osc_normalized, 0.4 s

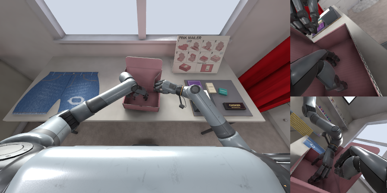R 494 -73 141, 34 59 -73, 23 70 67, 0, tips 16 40 123, 24 53 124, 6 53 125, -13 53 121. L 493 44 28, -5 20 -98, -18 96 20, 69, tips 17 -7 124, 28 -96 124, 6 -88 125, -16 -86 121. Base. Camera 118 0 668, 53 0 -85, 0 -100 0

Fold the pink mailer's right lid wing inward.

[-0.130, -0.089, 0.139, -0.361, 0.398, -0.278, 0.71, -0.001, -0.034, 0.000, 0.004, 0.035, 0.000, 0.000, 0.041, -0.004, -0.009, 0.048, 0.002, 0.000, 0.000, 0.000, 0.000, 0.000, 0.000, -0.34, 0.000, 0.000, 0.000, -0.005, 0.047, 0.001, 0.000, 0.010, 0.000, 0.000, 0.000, 0.000, 0.000, 0.000, 0.000]
